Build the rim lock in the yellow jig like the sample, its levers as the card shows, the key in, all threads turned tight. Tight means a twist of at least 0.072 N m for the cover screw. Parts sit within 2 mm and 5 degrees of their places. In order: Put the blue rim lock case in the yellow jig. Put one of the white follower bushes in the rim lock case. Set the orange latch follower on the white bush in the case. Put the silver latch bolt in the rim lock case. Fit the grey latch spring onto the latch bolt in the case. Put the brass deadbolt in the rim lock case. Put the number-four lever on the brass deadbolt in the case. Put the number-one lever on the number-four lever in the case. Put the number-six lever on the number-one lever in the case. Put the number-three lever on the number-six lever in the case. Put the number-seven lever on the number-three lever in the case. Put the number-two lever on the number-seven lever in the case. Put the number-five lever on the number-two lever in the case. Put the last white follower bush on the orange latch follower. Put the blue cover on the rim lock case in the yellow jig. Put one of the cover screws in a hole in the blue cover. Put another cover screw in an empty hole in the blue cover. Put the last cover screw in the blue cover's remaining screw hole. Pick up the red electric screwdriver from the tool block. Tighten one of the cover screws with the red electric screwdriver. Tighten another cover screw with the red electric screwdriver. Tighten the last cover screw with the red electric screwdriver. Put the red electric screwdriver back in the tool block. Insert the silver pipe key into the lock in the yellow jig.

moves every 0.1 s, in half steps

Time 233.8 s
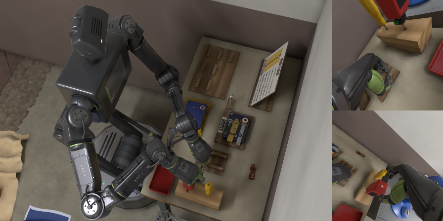C562 R493876380500600500594500465058t515510624i523584625m506584625r490540566l478539560e411855348 L506931416501600502435499576000t517465607i519446608m507456564r491459557l479459552e472898506

L495466546500500503500
L494468572501500507500e513504555
L493470589501500507500r500498499e511504570
L491474599501500507500
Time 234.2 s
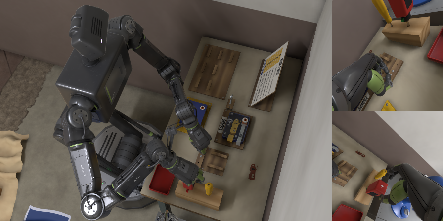C562 R493876381500600500594500465058t515510624i523584625m506584625r490540566l478539560e411855348 L504924430498600502435497576000t517465607i519446608m507455562r490458556l478458551e473899518

L490480601499500508500
L489492600501500510500
L489502597502500509500
L493508586502500506500
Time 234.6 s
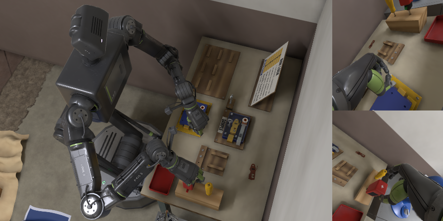C562 R493876381500600500594500465058t515510624i523584625m506584625r490540566l478539560e411855348 L501922451492600502436493576000t517465607i519446608m507455562r490457556l478458551e471900537

L494512566501500504500
L495516546501500504500
L497520524
L499516508
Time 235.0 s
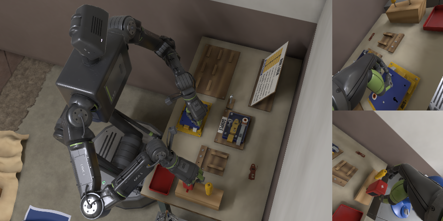C562 R493876381500600500594500465058t515510624i523584625m506584625r490540566l478539560e411855348 L500925462489599503436491576000t517465607i519446608m507455562r490457556l478458551e467899547

L498508504
L498502501
hold
hold
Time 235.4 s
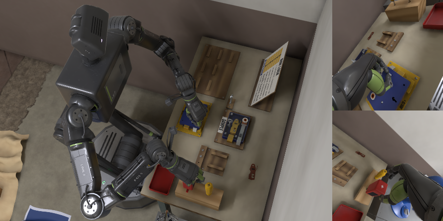C562 R493876381500600500594500465058t515510624i523584625m506584625r490540566l478539560e411855348 L500927462489599503436490576000t517465607i519446608m507455562r490457556l478458551e467899548

hold
hold
L500500503499500496500
L500502503498500491500
L498504504498500494500
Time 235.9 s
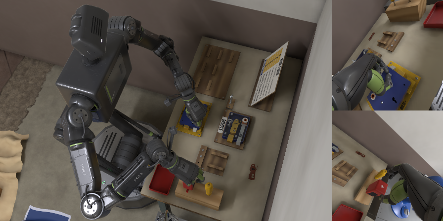C562 R493876381500600500594500465058t515510624i523584625m506584625r490540566l478539560e411855348 L500927462492600502436493576000t517465607i519446608m507455562r490457556l478458551e466899549

L500504503497500497500
hold
L498502501
hold
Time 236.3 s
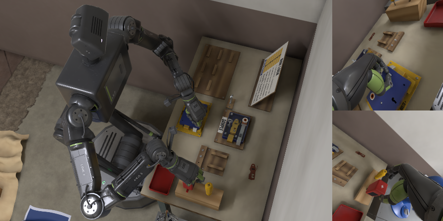C562 R493876381500600500594500465058t515510624i523584625m506584625r490540566l478539560e411855348 L501928462493600502436494576000t517465607i519446608m507455562r490457556l478458551e465900549

L498500501
L498500501
L498502501
L498498501
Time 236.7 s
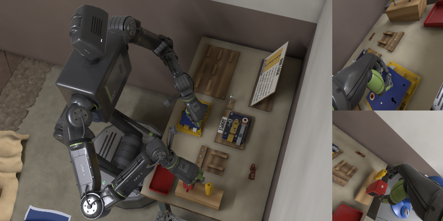C562 R493876381500600500594500465058t515510624i523584625m506584625r490540566l478539560e411855348 L501928462493600502436494576000t517465607i519446608m507455562r490457556l478458551e465900549

hold
hold
hold
hold
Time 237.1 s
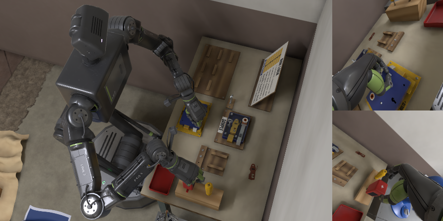C562 R493876381500600500594500465058t515510624i523584625m506584625r490540566l478539560e411855348 L501928462493600502436494576000t517465607i519446608m507455562r490457556l478458551e465900549

hold
hold
hold
L498496501
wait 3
L498500501
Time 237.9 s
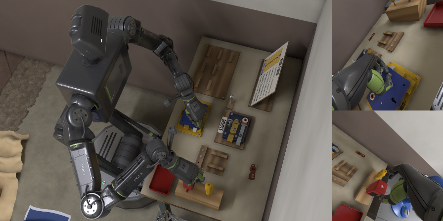C562 R493876381500600500594500465058t515510624i523584625m506584625r490540566l478539560e411855348 L500928462493600502436494576000t517465607i519446608m507455562r490457556l478458551e465900549

hold
hold
L500500503
L500502503
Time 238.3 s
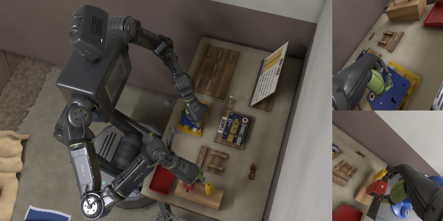C562 R493876381500600500594500465058t515510624i523584625m506584625r490540566l478539560e411855348 L500929462493600502436494576000t517465607i519446608m507455562r490457556l478458551e465900549

hold
L498500501
L498500501
hold
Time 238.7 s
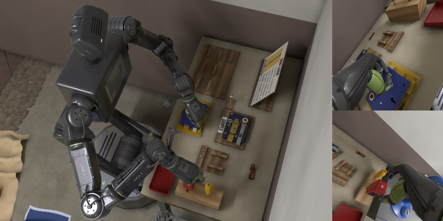C562 R493876381500600500594500465058t515510624i523584625m506584625r490540566l478539560e411855348 L500929462493600502436494576000t517465607i519446608m507455562r490457556l478458551e465900549

Lt500492496
L498498501
hold
hold
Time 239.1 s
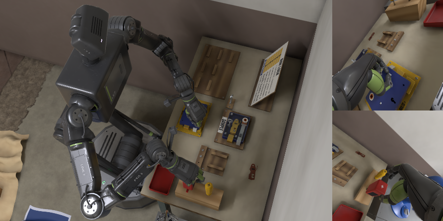C562 R493876381500600500594500465058t515510624i523584625m506584625r490540566l478539560e411855348 L500929462493600502436494576000t517465607i519446608m507455562r490457556l478458551e465900549

hold
hold
hold
hold
L500496503
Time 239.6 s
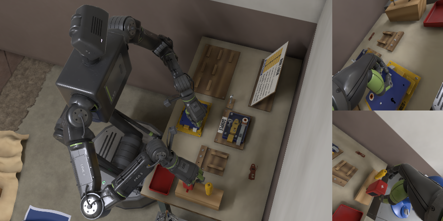C562 R493876381500600500594500465058t515510624i523584625m506584625r490540566l478539560e411855348 L500929462493600502436494576000t517465607i519446608m507455562r490457556l478458551e465900549

hold
hold
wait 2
L498500501
hold
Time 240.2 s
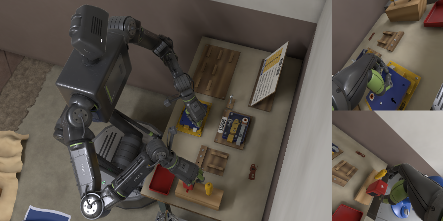C562 R493876381500600500594500465058t515510624i523584625m506584625r490540566l478539560e411855348 L500929462493600502436494576000t517465607i519446608m507455562r490457556l478458551e465900549

L498500501
L500500503
L500502503
hold
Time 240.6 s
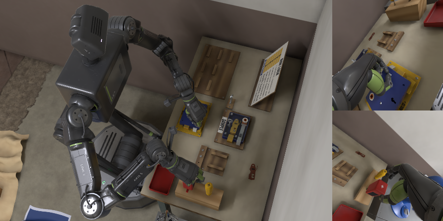C562 R493876381500600500594500465058t515510624i523584625m506584625r490540566l478539560e411855348 L501929462493600501436495576000t517465607i519446608m507455562r490457556l478458551e465900549

L498498501
hold
hold
hold
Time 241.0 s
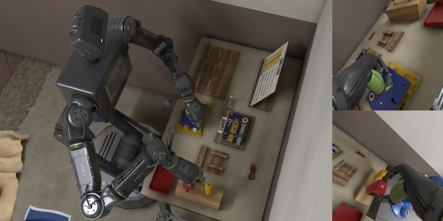C562 R493876381500600500594500465058t515510624i523584625m506584625r490540566l478539560e411855348 L501929462493600502436494576000t517465607i519446608m507455562r490457556l478458551e465900549

hold
hold
hold
L498498504
L497496503
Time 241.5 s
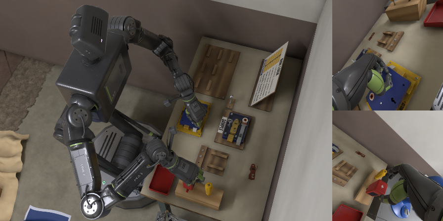C562 R493876381500600500594500465058t515510624i523584625m506584625r490540566l478539560e411855348 L500929462493600502436494576000t517465607i519446608m507455562r490457556l478458551e465900550

hold
hold
L498498501
L498500501
hold
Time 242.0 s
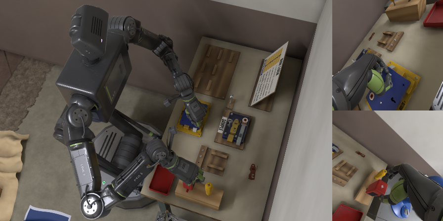C562 R493876381500600500594500465058t515510624i523584625m506584625r490540566l478539560e411855348 L500929462493600502436494576000t517465607i519446608m507455562r490457556l478458551e465900549

hold
L498500501
L500502503
hold
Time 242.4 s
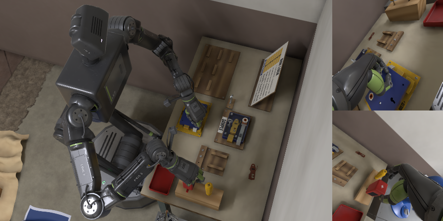C562 R493876381500600500594500465058t515510624i523584625m506584625r490540566l478539560e411855348 L500929462493600502436494576000t517465607i519446608m507455562r490457556l478458551e465900550

hold
L497500503
L497502503
hold
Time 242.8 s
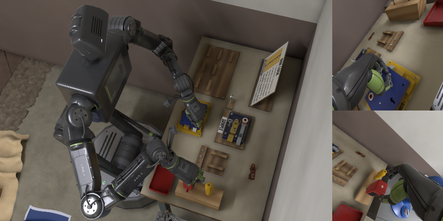C562 R493876381500600500594500465058t515510624i523584625m506584625r490540566l478539560e411855348 L500930462493600502436494576000t517464607i519446608m507455562r490457556l478458551e464900550

hold
L498498501
hold
hold
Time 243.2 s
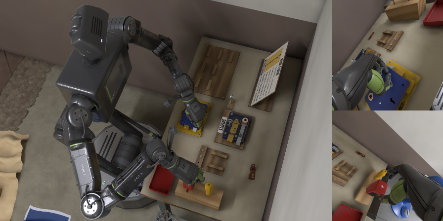C562 R493876381500600500594500465058t515510624i523584625m506584625r490540566l478539560e411855348 L500930462493600502436494576000t517464607i519446608m507455562r490457556l478458551e464900550

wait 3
Lt501495497i501505497
Lt500499499i500501499
Lt500502500i500498500
Lt500504500i500496500
